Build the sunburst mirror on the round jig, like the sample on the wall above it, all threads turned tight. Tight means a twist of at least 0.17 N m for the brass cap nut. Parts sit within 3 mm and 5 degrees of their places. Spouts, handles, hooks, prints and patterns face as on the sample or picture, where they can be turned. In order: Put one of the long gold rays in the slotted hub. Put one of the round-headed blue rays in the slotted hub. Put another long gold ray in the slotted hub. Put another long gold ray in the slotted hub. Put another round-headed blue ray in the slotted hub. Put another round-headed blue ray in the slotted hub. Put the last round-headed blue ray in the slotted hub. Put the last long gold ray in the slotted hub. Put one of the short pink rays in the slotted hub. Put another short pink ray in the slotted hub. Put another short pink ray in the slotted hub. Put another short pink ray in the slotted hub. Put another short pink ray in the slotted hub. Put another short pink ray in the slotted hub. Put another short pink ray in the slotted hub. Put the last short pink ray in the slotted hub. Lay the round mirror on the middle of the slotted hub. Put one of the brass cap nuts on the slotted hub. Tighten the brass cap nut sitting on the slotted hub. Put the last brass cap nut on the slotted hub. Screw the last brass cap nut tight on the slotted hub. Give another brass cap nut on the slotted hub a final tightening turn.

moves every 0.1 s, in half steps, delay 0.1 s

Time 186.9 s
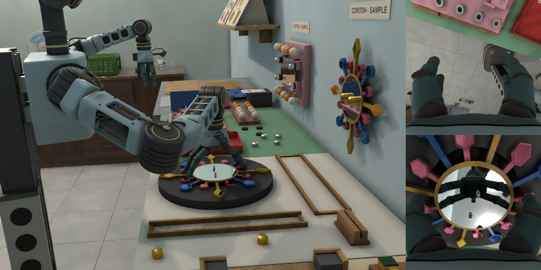C518 R503617526500600500405500467112t519414619i519586619m481586619r481414619e473575456 L439571662500600500533500406112t519566631i519434631m481434631r481566631e366538666

R497478499
R497472499
R499468498
R499464496e509482503
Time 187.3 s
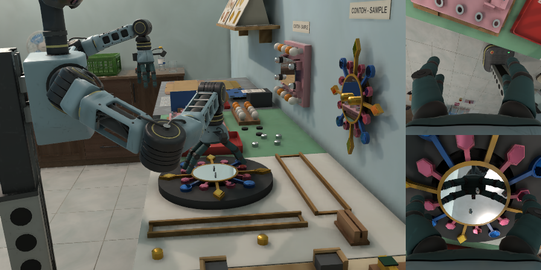C518 R503613526500600501405500467112t519414619i519586619m481586619r481414619e473573456 L439571662500600500533500406112t519566631i519434631m481434631r481566631e366538666

R501454491496500499500e515466500
R503444484491500497500e518452498
R507432470484500495500e520438498
R512428458477500493500e520428496
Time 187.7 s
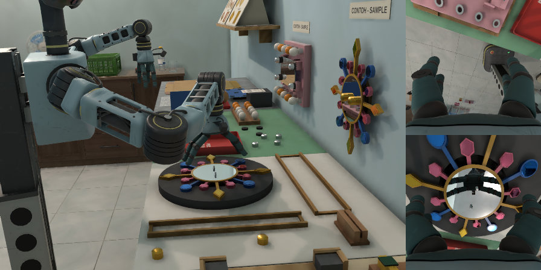C518 R504605524501600496406500467112t519414619i519586619m481586619r481414619e476567456 L439571662500600500533500406112t519566631i519434631m481434631r481566631e366538666

R516426446472500490500e515428493
R517430442469502489500e511430494
R516440446470500491500e507438496
R513456454474500491500e506444500
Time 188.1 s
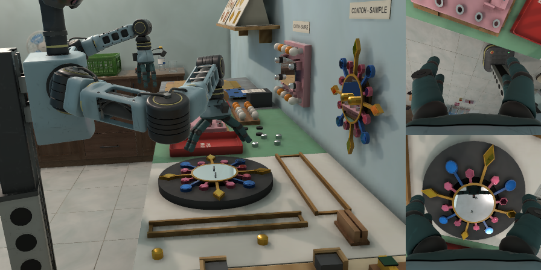C518 R507593515507598480405500468112t519414619i519586619m481586619r481414619e478555455 L439571662500600500533500406112t519566631i519434631m481434631r481566631e366538666

R509474468482500495500
hold
R500494494
hold
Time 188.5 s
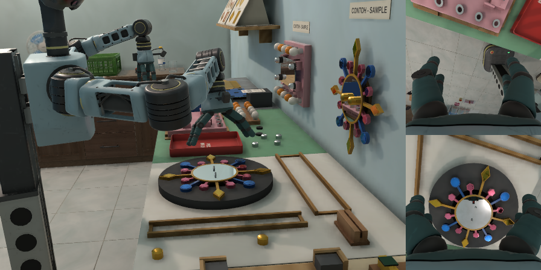C518 R508590511509596472405500468112t519414619i519586619m481586619r481414619e478550454 L439571662500600500533500406112t519566631i519434631m481434631r481566631e366539666

hold
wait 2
R492506482504496501500t500512508i500488508m500489507r500512508e486496475
R484512463509490503500e472486450
R473520435516482505500i500489507m500489506r500511507
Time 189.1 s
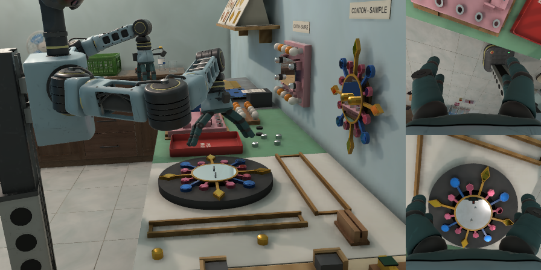C518 R507591509509596474406500466112t519422624i519579624m481580623r481421624e477550452 L439571662500600500533500406112t519566631i519434631m481434631r481566631e366538666

R463528411520476508500t500511506i500489506m500490506r500510506
R454534389522470510500t500514505i500486506m500486506r500514506
R447540372521464512500t500514504i500487504r500514504
R442542365518460511500t500511502i500489503m500489503r500512503
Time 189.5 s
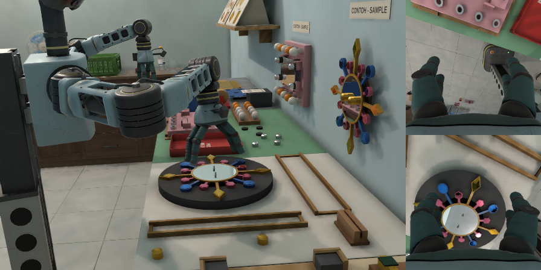C518 R501596493507599487413500451112t519437631i519566630m481567630r481434630e460549433 L439571662500600500533500406112t519566631i519434631m481434631r481566631e366539666

R440542364514460510500t500513500i500486501m500487501r500513501e338472415
R440542364509460508500t500512500i500487500m500487500r500513500
R438542365504460505500t500511500i500489500m500488500r500512500
R438542365501460502500t500511500i500489500m500488500r500511500
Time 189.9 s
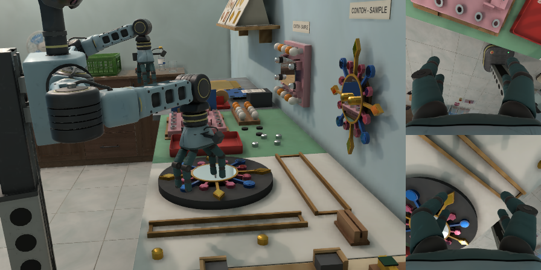C518 R491604471505600495427500432084t519451631i519551631m481553631r481449631e433544421 L439571662500600500533500406112t519566631i519434631m481434631r481566631e366538666

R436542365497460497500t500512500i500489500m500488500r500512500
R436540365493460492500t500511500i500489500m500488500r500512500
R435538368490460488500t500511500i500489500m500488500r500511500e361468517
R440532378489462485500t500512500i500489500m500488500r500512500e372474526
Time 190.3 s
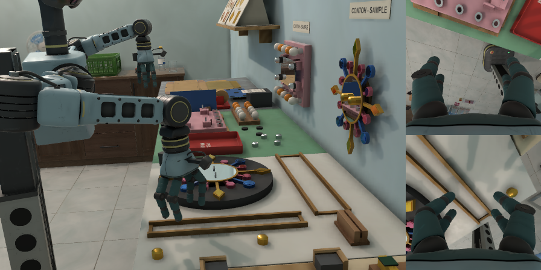C518 R481611448509599495444501417060t519464631i519540631m481540631r481461631e409538420 L439571662500600500533500406112t519566631i519434631m481434631r481566631e366538666

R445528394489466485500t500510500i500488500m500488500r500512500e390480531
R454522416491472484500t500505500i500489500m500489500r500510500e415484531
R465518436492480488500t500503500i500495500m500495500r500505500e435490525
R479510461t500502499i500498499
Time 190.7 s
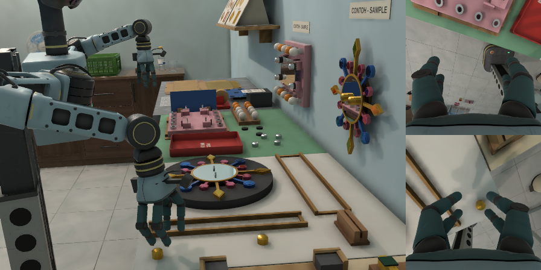C518 R473615432520598492460501408039t519473631i519528631m481528631r481472631e392535425 L439571662500600500533500406112t519566631i519434631m481434631r481566631e366538666

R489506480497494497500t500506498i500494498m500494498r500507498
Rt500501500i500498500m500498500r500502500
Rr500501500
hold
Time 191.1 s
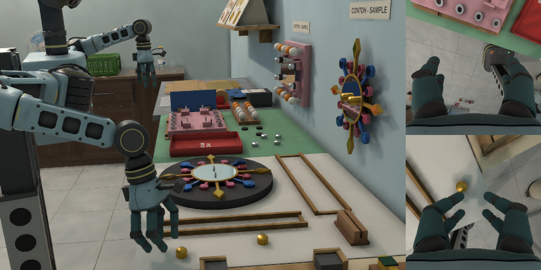C518 R472616430521597492462500408036t519475631i519526631m481526631r481475631e390535426 L439571662500600500533500406112t519566631i519434631m481434631r481566631e366538666

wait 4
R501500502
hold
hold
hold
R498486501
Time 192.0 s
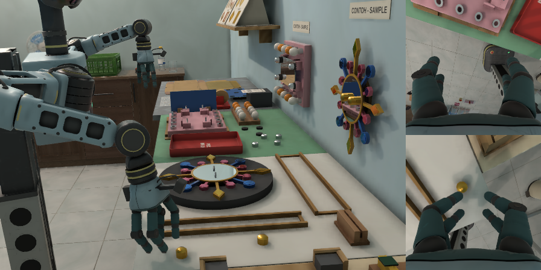C518 R473616431521598491462500408036t519475631i519526631m481526631r481474631e391535426 L439571662500600500533500406112t519566631i519434631m481434631r481566631e366538666

R500472500
R504458501500488500500
R509452503500476500500
R517452507500456500500
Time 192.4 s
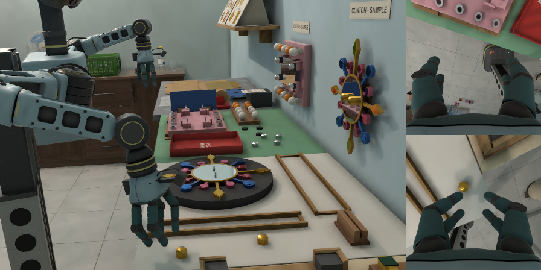C518 R474609431521598493469500405036t519475631i519526631m481526631r481474631e389534426 L439571662500600500533500406112t519566631i519434631m481434631r481566631e366538666

R524460509500440500500e507508496
R530484514500422500500e515514489
R534512514500410500500e530522482
R536530516500402500500e541524478
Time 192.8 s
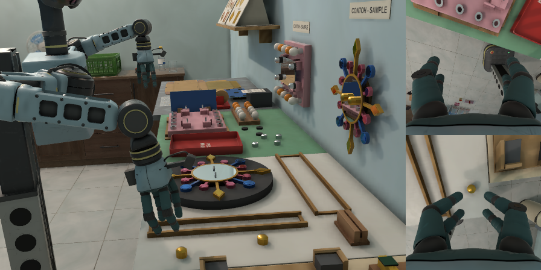C518 R478606433522598501506500400036t519475631i519526631m481526631r481474631e392535425 L439571662500600500533500406112t519566631i519434631m481434631r481566631e366538666

R536538514502400499500e550526478
R531534513501406497500e544522482
R527530512501418497500e541516485
R518524509499434498500e536516488
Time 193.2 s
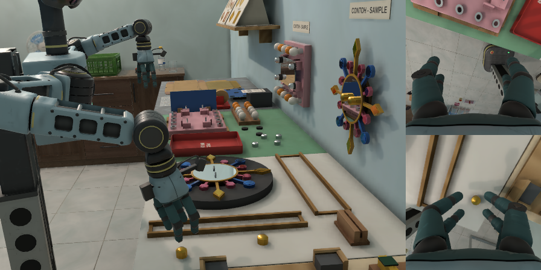C518 R483612436518597513556500417036t519475631i519526631m481526631r481474631e400539422 L439571662500600500533500406112t519566631i519434631m481434631r481566631e366538666

R513520506500450500500
R506512504500470500500
hold
hold
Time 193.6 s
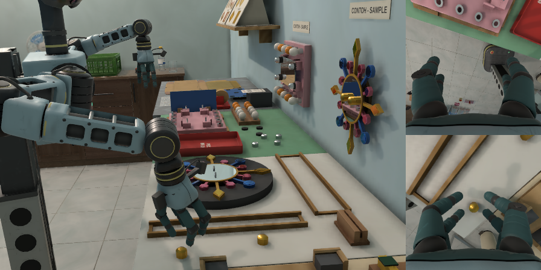C518 R485615437515597517573501432036t519475631i519526631m481526631r481474631e404541421 L439571662500600500533500406112t519566631i519434631m481434631r481566631e366538666

hold
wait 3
R497506499i500499500
R497512497
R497522497
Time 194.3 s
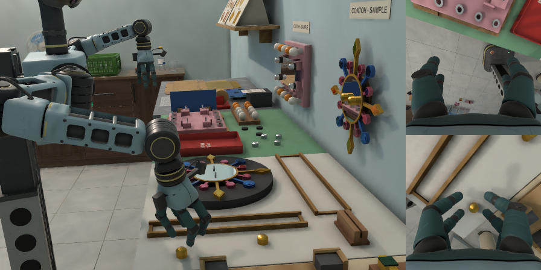C518 R485616437515597517573500432035t519475631i519526631m481526631r481474631e404541421 L439571662500600500533500406112t519566631i519434631m481434631r481566631e366538666

R497528497
R497530499
R497528499
R497522499
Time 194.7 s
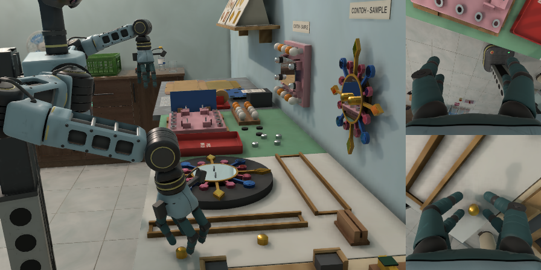C518 R485621436515597517573501432035t519475631i519525631m481526631r481474631e405541420 L439571662500600500533500406112t519566631i519434631m481434631r481566631e366538666

R497516499t500505500i500495500m500494500r500506500
R498510501m500489500r500510500
Rt500505500i500495500m500495500r500505500
Rt500505500i500494500m500495500r500505500
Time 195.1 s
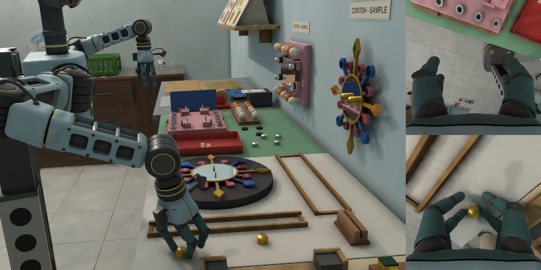C518 R485623436515597517573500432025t519480631i519521631m481519631r481481631e406541420 L439571662500600500533500406112t519566631i519434631m481434631r481566631e366538666

Rt500505500i500495500m500496500r500504500
Rt500502499i500497499m500496499r500504499
Rt500504498i500494497m500491497r500508497
Rt500506497i500489495m500486494r500514494
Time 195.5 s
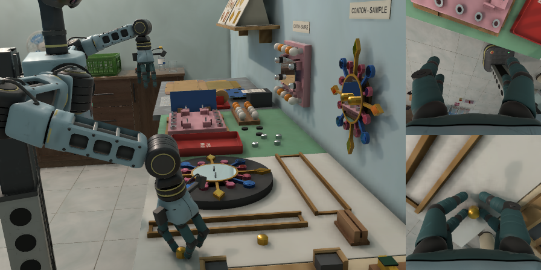C518 R485623436515597517573500432017t519483630i519516630m481518631r481483631e406541420 L439571662500600500533500406112t519566631i519434631m481434631r481566631e366538666

Rt500508496i500487494m500483493r500516493
Rt500506498i500490496
Rt500503499i500495498r500515494
hold
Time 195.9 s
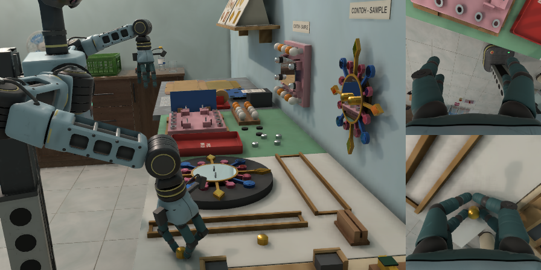C518 R485623436515597517573500432000t519491628i519505626m481517631r481484631e406541420 L439571662500600500533500406112t519566631i519434631m481434631r481566631e366538666

hold
Ri500499500
R499496498
R499486498
R499472503500498500500
R502458518500492500500
R504450539500482500500
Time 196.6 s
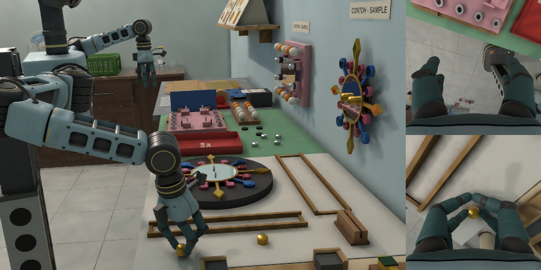C518 R485620437515597517574500433000t519491628i519505626m481517631r481484631e405541420 L439571662500600500533500406112t519566631i519434631m481434631r481566631e366538666

R511444566500470500500e514506498
R516442589500458500500
R522440615500448500500
R524442633500438500500
